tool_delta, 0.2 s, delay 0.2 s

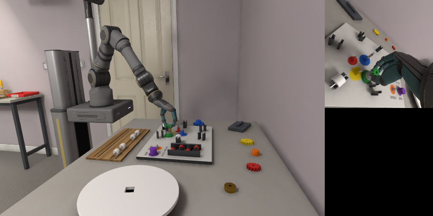R 15 255 809, 0 100 0, 81 0 -58, 18, tips 12 24 104, 21 53 105, 4 56 105. Base. Camera 319, -1 22 98, 100 5 0

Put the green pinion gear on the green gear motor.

R499500502500500500485t501516495i498493498m501490497
